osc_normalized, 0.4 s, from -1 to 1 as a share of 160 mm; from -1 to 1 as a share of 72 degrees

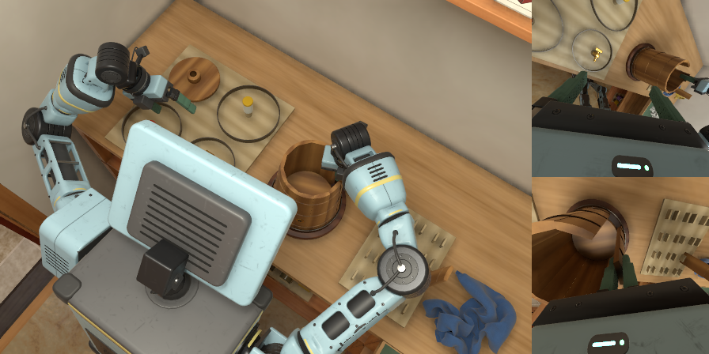R 524 -129 1112, 2 -5 -100, 36 -93 6, 10. L 393 309 1217, 25 -42 -87, 26 -84 48, 110. Base. Camera 22 -234 2292, 30 21 -93, 57 -82 0

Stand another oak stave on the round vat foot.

[-0.001, -0.001, -0.060, -0.001, 0.001, -0.008, 1.00, 0.000, 0.000, 0.000, 0.000, 0.000, 0.000, -1.00, 0.000, 0.000, 0.000]
